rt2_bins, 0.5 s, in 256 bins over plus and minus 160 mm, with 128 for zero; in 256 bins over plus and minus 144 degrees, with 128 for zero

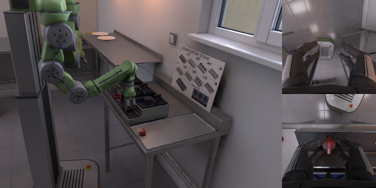R 412 -80 61, 0 0 -100, -33 94 0, 11, tips 20 -13 145, 18 14 145, -18 13 145, -18 -14 145. L 90 454 121, 0 0 -100, 100 6 0, 60, tips 18 38 147, 18 -38 146, -18 -38 146, -18 38 146. Base. Camera 279 -1262 728, 16 89 -43, 99 -15 5

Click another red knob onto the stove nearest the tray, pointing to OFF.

0 127 128 121 128 128 128 254 128 128 128 128 128 127 128 128 128 128 128 128 127 128 128 128 128 128 134 128 128 128 128 128 128 128 128 128 128 128 128 128 128 128
